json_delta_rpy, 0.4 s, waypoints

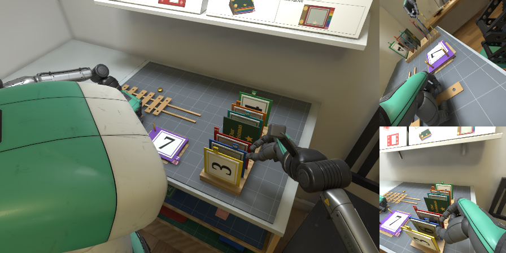R 481 6 167, -27 61 -74, 91 42 1, 5, tips 15 33 125, 15 61 126, 6 44 74, -10 40 66, -21 39 60. L 336 460 2, 1 -1 -100, -44 90 -1, 10, tips 17 -29 107, 18 -63 108, 6 -44 64, -10 -41 58, -21 -40 52. Base. Camera 142 -237 667, 38 59 -71, 81 -59 -6

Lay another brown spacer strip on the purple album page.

{"right": {"position": {"x": 0.4, "y": 0.3, "z": -0.1}, "grip": 0.04, "thumb": {"thumb_x": 0.0, "thumb_y": 0.2, "thumb_z": 0.0}, "index": {"index_x": -0.1, "index_y": -0.1, "index_z": 0.0}, "middle": {"middle_x": 0.8, "middle_y": -0.5, "middle_z": -0.7}, "little": {"little_x": 0.2, "little_y": 0.0, "little_z": 0.1}}, "left": {"position": {"x": 0.2, "y": 0.1, "z": 5.9}, "rotation": {"roll": 0.0, "pitch": 0.1, "yaw": 0.0}, "grip": 0.00, "thumb": {"thumb_x": 0.1, "thumb_y": -4.8, "thumb_z": -2.7}, "index": {"index_x": 1.2, "index_y": 7.7, "index_z": -2.9}, "middle": {"middle_x": 0.0, "middle_y": -1.0, "middle_z": -1.4}, "ring": {"ring_x": -0.6, "ring_y": -0.6, "ring_z": -0.4}, "little": {"little_x": -0.3, "little_y": -1.0, "little_z": -1.2}}, "base": {"forward": -0.1, "left": 0.0, "turn_left": 0.0}}
